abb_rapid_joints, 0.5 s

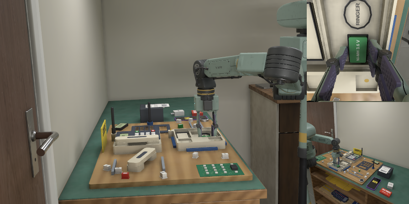R joints -73 107 81 140 72 83 23, 531 0 45, 0 0 -100, -100 1 0, 38. Torso joints 596. Base. Camera 745 1412 436, -1 -98 -18, -100 2 -5
MoveAbsJ [-73.0,106.6,80.7,139.7,72.1,83.1,23.4], vmax, fine, tool0;
g_MoveTo 38.2;
Set_torso [596.0];
Set_base [0.0,0.0,0.0];

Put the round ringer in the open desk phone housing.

MoveAbsJ [-73.2,107.8,76.8,138.6,68.5,84.8,23.9], vmax, fine, tool0;
g_MoveTo 51.2;
